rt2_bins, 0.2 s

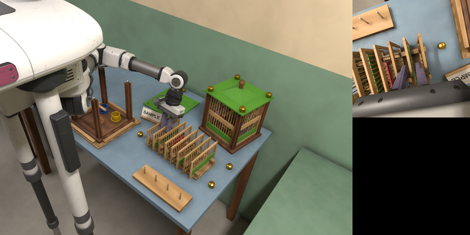R 602 -84 102, -26 1 -96, 6 100 0, 23. Base. Camera -107 -650 889, 63 46 -63, 63 -77 7

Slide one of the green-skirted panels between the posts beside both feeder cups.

0 128 128 127 128 128 128 201 128 128 128
